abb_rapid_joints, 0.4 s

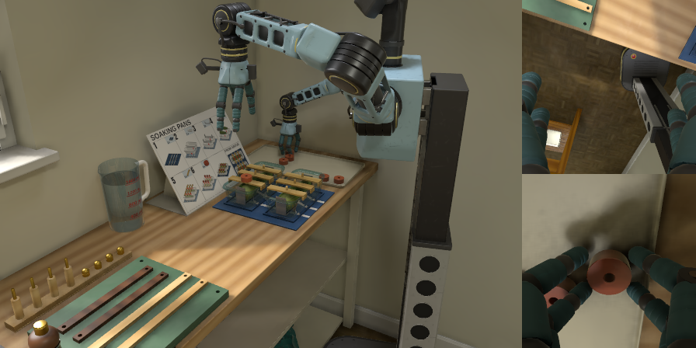R joints 54 62 -77 46 -88 65 -94, 452 -579 22, 0 0 -100, -26 -97 0, 33, tips 19 -25 131, 19 25 131, -19 25 131, -19 -24 131. L joints -4 125 26 104 129 -99 117, 385 339 465, 0 0 -100, 0 -100 0, 112, tips 19 66 131, 19 -66 131, -19 -66 131, -19 66 131. Torso joints 829. Base. Camera 33 1412 824, 24 -88 -41, -97 -26 -2
T_ROB_R: MoveAbsJ [54.2,62.0,-77.4,45.8,-87.8,64.8,-93.5], vmax, fine, tool0;
T_ROB_R: g_MoveTo 33.5;
T_ROB_R: Set_thumb [19.0,-25.1,131.1];
T_ROB_R: Set_index [18.6,24.6,131.4];
T_ROB_R: Set_middle [-18.6,24.8,131.0];
T_ROB_R: Set_ring [-18.6,-24.3,131.3];
T_ROB_L: MoveAbsJ [-3.7,124.8,26.2,104.1,129.3,-98.9,116.8], vmax, fine, tool0;
T_ROB_L: g_MoveTo 111.7;
T_ROB_L: Set_thumb [18.6,66.1,131.0];
T_ROB_L: Set_index [18.6,-66.1,131.0];
T_ROB_L: Set_middle [-18.6,-66.1,131.0];
T_ROB_L: Set_ring [-18.6,66.1,131.0];
Set_torso [828.6];
Set_base [0.0,0.0,0.0];

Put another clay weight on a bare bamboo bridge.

T_ROB_R: MoveAbsJ [54.2,62.0,-77.4,45.9,-87.9,64.7,-93.5], vmax, fine, tool0;
T_ROB_R: g_MoveTo 19.5;
T_ROB_R: Set_thumb [19.0,-17.8,131.2];
T_ROB_R: Set_index [18.6,16.3,131.4];
T_ROB_R: Set_middle [-18.6,17.9,131.0];
T_ROB_R: Set_ring [-18.6,-17.3,131.3];
